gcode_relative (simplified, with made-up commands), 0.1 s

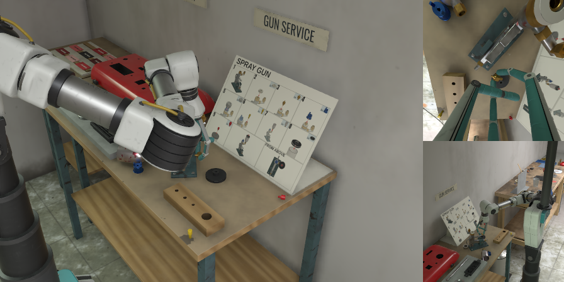R 509 -212 74, 11 -3 -99, 91 -39 11, 44, tips 0 54 154, 14 7 199, -14 7 199. Base. Camera -129 -1076 814, 53 65 -54, 78 -63 0

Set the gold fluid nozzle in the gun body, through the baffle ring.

G91 G1 X0.0 Y0.5 Z9.4 A-0.8 B-2.9 C10.8 S29.1
